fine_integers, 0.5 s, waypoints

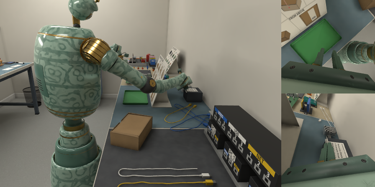R 749 -207 908, 73 50 -45, 68 -51 53, 0. L 417 76 963, 1 -47 -88, -100 -1 -1, 26. Base. Camera -350 -1109 1340, 58 74 -34, 79 -61 2
74948,-20676,90753,21760,15401,16321,30,41657,7631,96309,19571,-19438,5021,2585,0,0,0

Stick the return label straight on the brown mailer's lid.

75942,-21498,99802,21747,15377,16338,0,41660,7629,96304,19573,-19438,5018,2585,-4,6,3
